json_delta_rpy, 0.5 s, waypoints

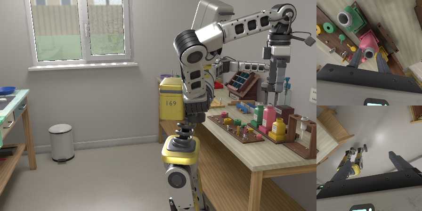R 302 -354 1331, 0 0 -100, 0 -100 0, 110. L 450 455 1042, 0 0 -100, 89 -46 0, 43. Base. Camera 105 -1325 1534, -18 94 -28, 98 18 -1

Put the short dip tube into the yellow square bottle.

{"right": {"position": {"x": 0.0, "y": 0.1, "z": 0.1}}, "left": {"position": {"x": 16.8, "y": -31.2, "z": 30.7}}}
